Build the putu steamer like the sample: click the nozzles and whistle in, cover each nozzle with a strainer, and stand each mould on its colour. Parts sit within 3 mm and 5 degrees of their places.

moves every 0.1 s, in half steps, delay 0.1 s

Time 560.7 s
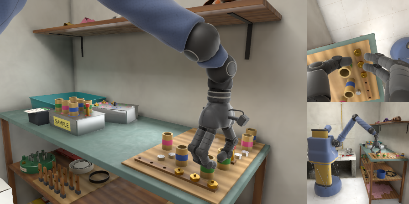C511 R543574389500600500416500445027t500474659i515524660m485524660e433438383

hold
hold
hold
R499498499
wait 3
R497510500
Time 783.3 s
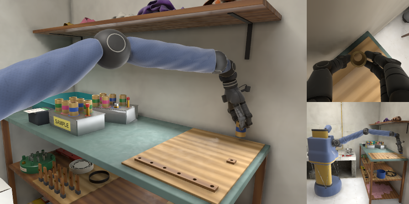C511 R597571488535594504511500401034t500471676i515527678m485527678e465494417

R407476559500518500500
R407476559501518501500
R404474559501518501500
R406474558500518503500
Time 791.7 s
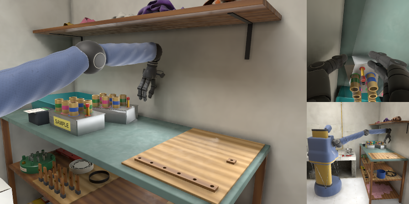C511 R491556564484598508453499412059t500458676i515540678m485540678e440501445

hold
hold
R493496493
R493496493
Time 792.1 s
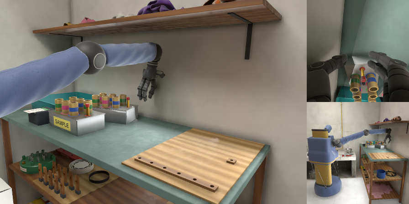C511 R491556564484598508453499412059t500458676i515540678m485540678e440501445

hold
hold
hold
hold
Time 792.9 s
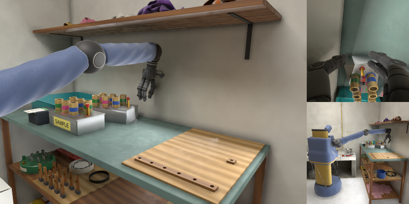C511 R491556564484598508453499412059t500458676i515540678m485540678e440500445

done
